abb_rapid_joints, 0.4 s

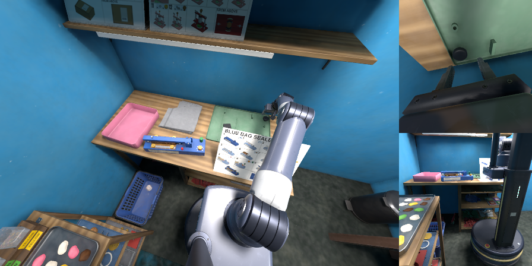R joints 14 81 31 9 47 -24, 778 -157 869, 37 3 -93, -8 100 0, 58. Torso joints 591. Base. Head 14 56. Camera 11 170 1605, 54 14 -83, 24 -97 0
MoveAbsJ [14.4,81.1,31.1,9.2,47.4,-24.0], vmax, fine, tool0;
g_MoveTo 57.7;
Set_torso [591.4];
Set_base [0.0,0.0,0.0];
Set_head [14.1,56.0];

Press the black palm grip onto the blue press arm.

MoveAbsJ [15.5,84.3,26.4,8.8,48.0,-22.5], vmax, fine, tool0;
